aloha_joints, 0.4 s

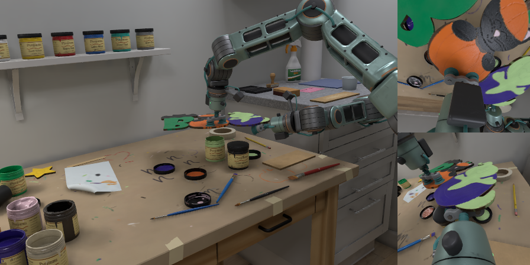R joints 73 -14 92 85 -7 82 76, 553 263 121, 92 30 -26, 31 -95 -1, 40. L joints 131 -4 -41 79 -51 -39 11, 632 375 138, 16 -3 -99, -9 -100 1, 0. Torso joints 501. Camera -271 1084 443, 79 -55 -27, -59 -81 -5
[2.289, -0.076, -0.715, 1.385, -0.890, -0.673, 0.190, 0.00, 1.275, -0.250, 1.610, 1.483, -0.118, 1.425, 1.334, 1.00, 0.501]

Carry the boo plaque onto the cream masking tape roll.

[2.229, -0.104, -0.620, 1.224, -0.910, -0.709, 0.165, 0.00, 1.305, -0.243, 1.571, 1.457, -0.175, 1.617, 1.380, 1.00, 0.501]
